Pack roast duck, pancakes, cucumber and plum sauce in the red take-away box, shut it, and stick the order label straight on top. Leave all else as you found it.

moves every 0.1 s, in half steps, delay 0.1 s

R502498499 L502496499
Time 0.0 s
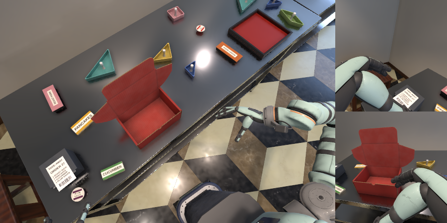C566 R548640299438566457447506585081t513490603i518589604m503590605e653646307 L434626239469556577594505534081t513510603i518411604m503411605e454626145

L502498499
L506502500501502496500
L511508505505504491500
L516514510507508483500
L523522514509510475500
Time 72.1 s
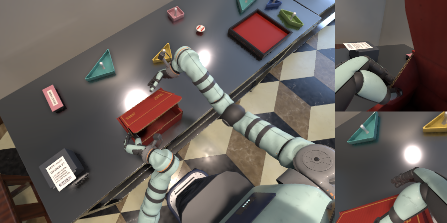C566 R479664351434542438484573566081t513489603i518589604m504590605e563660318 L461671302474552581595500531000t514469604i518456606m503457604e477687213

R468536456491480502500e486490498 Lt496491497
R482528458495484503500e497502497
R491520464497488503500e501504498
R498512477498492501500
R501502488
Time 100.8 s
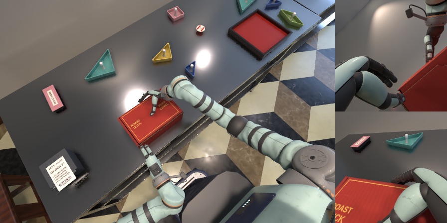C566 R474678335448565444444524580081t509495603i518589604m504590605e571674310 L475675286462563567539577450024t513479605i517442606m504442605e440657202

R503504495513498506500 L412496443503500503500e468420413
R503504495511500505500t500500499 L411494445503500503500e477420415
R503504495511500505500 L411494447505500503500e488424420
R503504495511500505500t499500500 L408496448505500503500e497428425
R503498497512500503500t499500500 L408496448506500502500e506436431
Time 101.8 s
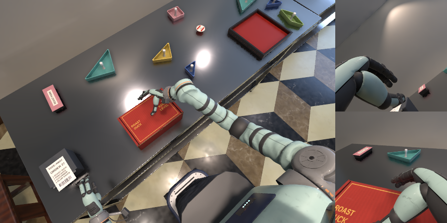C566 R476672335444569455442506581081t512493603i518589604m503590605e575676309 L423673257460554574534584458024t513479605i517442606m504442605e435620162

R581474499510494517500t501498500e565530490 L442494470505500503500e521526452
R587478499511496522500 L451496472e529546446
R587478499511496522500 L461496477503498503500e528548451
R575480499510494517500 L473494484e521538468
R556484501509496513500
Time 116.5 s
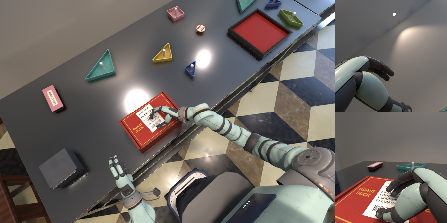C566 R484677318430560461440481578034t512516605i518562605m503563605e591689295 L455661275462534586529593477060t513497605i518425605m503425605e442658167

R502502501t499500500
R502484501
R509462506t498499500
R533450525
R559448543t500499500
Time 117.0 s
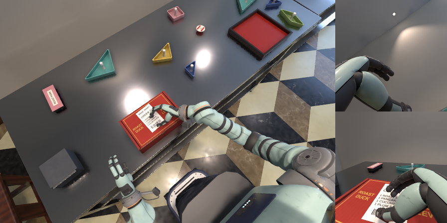C566 R486673319431560461440481578033t513516605i518562605m503563605e591689297 L454661275462534586530593477060t513497605i518425605m503425605e442658168

R577452554
R581456559e558474540 L504496499
R578460558
R569464552
R552472539
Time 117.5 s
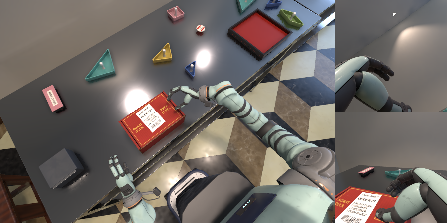C566 R506661335431560461440481578034t512516605i518562605m503562605e605682308 L455661275462534586529593477060t513497605i518425605m503425605e442658167

R534480526
R518488511
R506494502
hold
hold
hold
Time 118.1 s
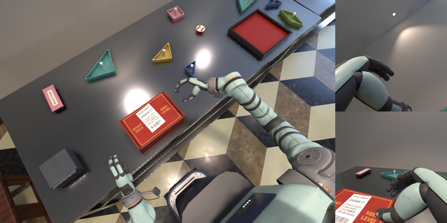C566 R512658340431560461440481578034t513516605i518562605m503562605e612678312 L455661275461534586529593477060t513497605i518425605m503425605e442658168

R502498499
L503496495
hold
L503496497
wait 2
R485504494
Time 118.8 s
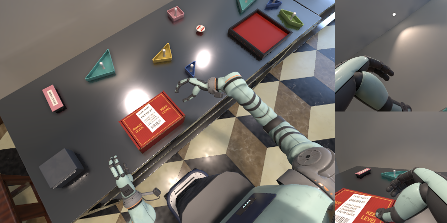C566 R512658340431560461440481578034t513516605i518562605m503562605e612678312 L455660274461534586529593477060t513497605i518425605m503425605e442658167

R467512491
R451520489e454516488
R440526486
R429532481
R423534479
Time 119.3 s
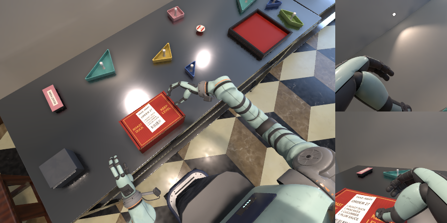C566 R502663338431560461440481577034t513516605i518562605m503562605e603681310 L455660275461534586529593477060t513497605i518425605m503425605e442657167

R424532482
R432532484
R454532488
R475532493
R492528498
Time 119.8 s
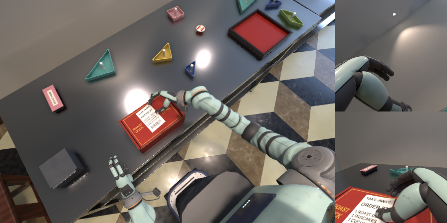C566 R482674333431561461440481577034t513516605i518562605m503562605e588684304 L455660274461534586530593477060t513497605i518425605m503425605e442657167

R501522498
R504510499
Rt499500500
R502498501
R500490500t498499500
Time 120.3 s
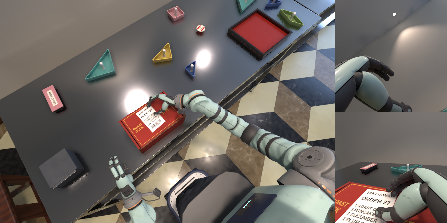C566 R481677333430560461440481577033t514517604i518562605m504564605e588684303 L455660274461533586529593477060t513497605i518425605m503425605e442657167

R502484501t498499500
R504480501
R504484499
Rt501500500
hold
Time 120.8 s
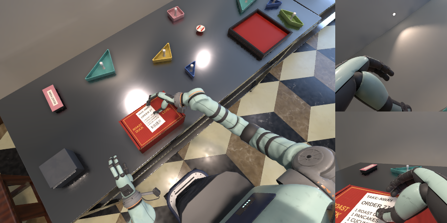C566 R481674333431560461440481578034t512516604i518562605m503563605e587683305 L455660274461534586529593477060t513497605i518425605m503425605e442657167

hold
R515482500t500497500i500503500m500503500
R531466502t500492500i500508500m500508500e513500506
R555460504t500486500i500513500m500514500
R577462506t500484500i500515500m500515500
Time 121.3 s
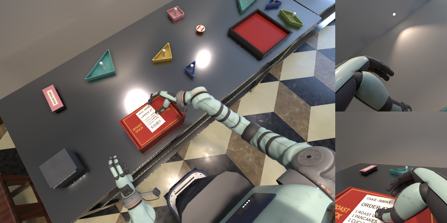C566 R486670333431560461440481578043t513512605i518567605m503567606e591683306 L455661274462534586530593477060t513497605i518425605m503425605e442658167

R593470508500500500500
R603474509
R605476510
R603478511e586488496
R595480509
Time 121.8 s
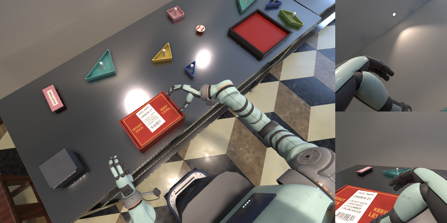C566 R512663336430561462440481578070t513498604i518580605m503580606e614681307 L455660274462534586529593477060t513497605i518425605m503425605e442657167

R583482506
R565484505
R545488504
R522494502
R508496500
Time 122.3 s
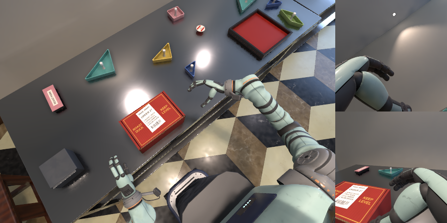C566 R529659338430561461440481578070t513498604i518580605m503580605e627678306 L455660274461534586529593477060t513497605i518425605m503425605e442658167

hold
hold
hold
hold
hold
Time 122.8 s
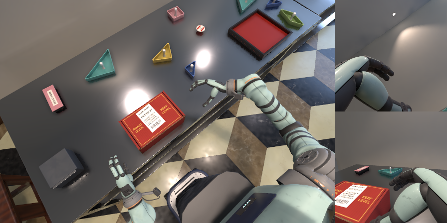C566 R530659338431560461440481578070t513498604i518580605m503580605e628677305 L455660275462534586529593477060t513497605i518425605m503425605e442658167

hold
hold
hold
hold
hold
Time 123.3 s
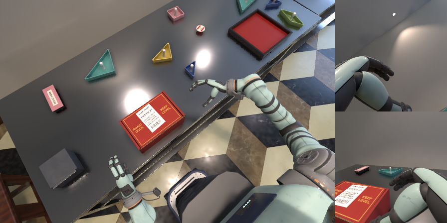C566 R530659338431560461440481578070t513498604i518580605m503580605e628677305 L455660275461534586529593477060t513497605i518425605m503425605e442658167

done
